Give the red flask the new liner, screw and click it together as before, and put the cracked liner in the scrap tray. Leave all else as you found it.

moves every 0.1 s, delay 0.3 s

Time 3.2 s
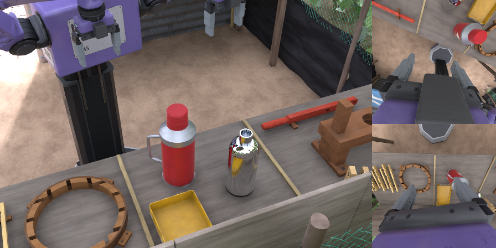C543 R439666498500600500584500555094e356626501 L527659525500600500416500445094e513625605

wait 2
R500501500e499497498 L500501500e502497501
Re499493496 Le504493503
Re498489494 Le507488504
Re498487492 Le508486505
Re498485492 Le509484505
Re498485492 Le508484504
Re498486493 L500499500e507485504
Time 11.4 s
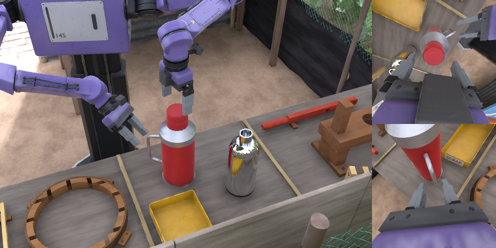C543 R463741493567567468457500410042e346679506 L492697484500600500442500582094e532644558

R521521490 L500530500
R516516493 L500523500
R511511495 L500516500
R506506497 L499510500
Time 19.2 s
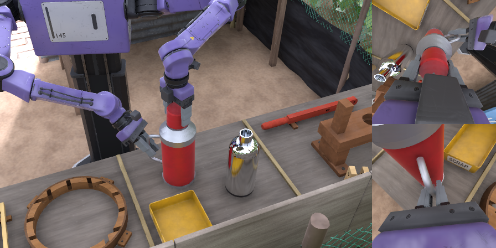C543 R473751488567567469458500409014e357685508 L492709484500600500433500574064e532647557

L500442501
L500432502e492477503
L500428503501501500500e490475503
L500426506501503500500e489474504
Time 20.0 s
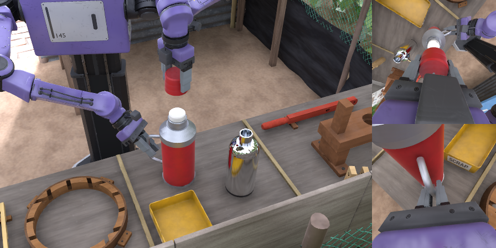C543 R473751488567567469458500409014e357685508 L492673485499600500434500575064e528634560

L504465544501515500500
L504490546501518500500e516514529
L504512544501520500500e523531523
L503532536501522500500e526545516
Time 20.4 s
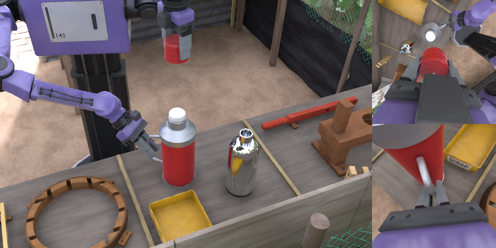C543 R473751488568567469458500409014e357685508 L493654495500600499443501582064e527628567

L502546529501523500500
L502555523501524500500
L501560519501524500500
L500563515500525500500
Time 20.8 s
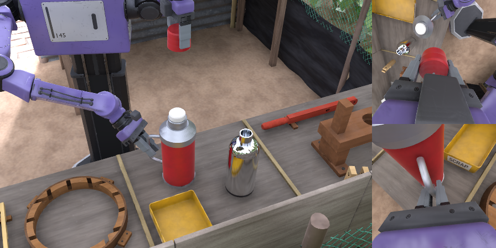C543 R473751488567567469458500409014e357685508 L494660508500600500464500593064e534639573

L500565512500525500500
L500566510500525500500
L500567509500524500500
L499568508500524500500
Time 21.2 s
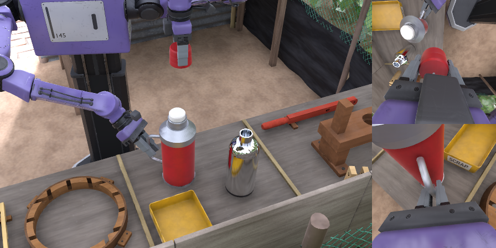C543 R473751488567567469458500409014e357685508 L495680513500600500490500600064e539655577

L499569506500525500500
L499569505499525500500
L500570504499525500500
L500570504499525500500
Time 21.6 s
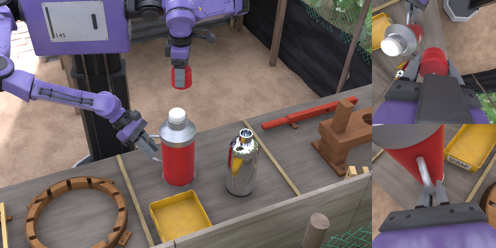C543 R473751488567567469458500409014e357685508 L495702515500600501517499599064e540667582

L500571504500525500500
L499572503500525500500
L500572502499524500500
L500570501499524500500
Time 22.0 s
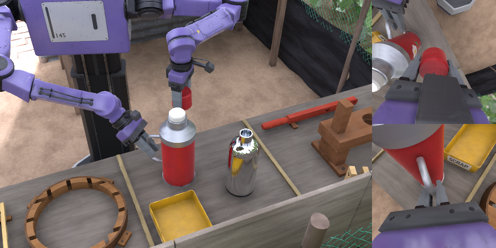C543 R473751488567567469458500409014e357685508 L495725516500600501543499590064e540674587

L500568501499523500500
L500564500499522500500
L501560500499520500500
L501548500499516500500
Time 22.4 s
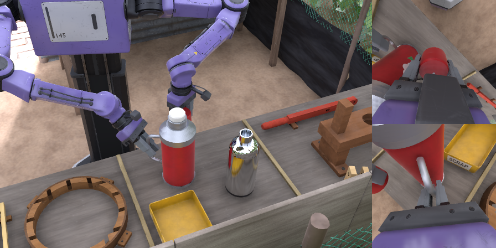C543 R473751488567567469458500409014e357685508 L494748517500600501566499575064e540672584

L501535500499512500500
L500520500
L500509499
hold
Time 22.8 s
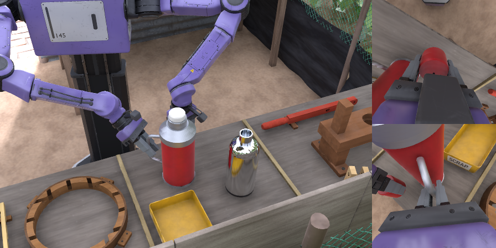C543 R473751488567567469458500409014e357685508 L495765517500600500579500561064e539663571

hold
hold
L501504500
L501509500
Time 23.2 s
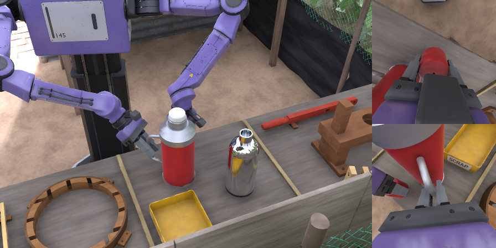C543 R473751488567567469458500409014e357685508 L495767517500600500581500559064e539662568

L501513500
L501515500
L501512500
L501508500
hold
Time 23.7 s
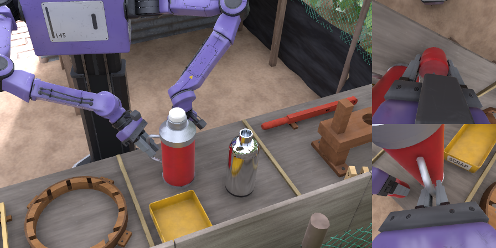C543 R473751488567567469458500409014e357685508 L495770517500600500581500559064e538662565

hold
hold
L499500500500500500530
hold
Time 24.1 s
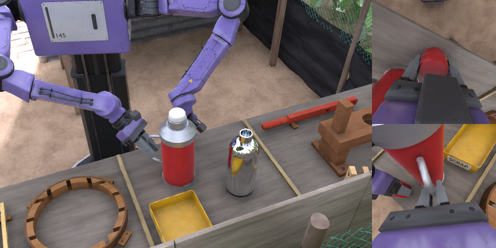C543 R473751488567567469458500409014e357685508 L495773517500600500581500559064e537662563

hold
hold
hold
hold
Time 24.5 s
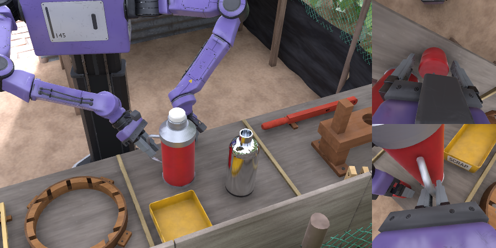C543 R473751488567567469458500409014e357685508 L495773517500600500581500559094e537662563

L501494500
L501486500500501500500
L501471500500502500500
L500457500500503500500
L499444500500504500500
L498436500501505500500
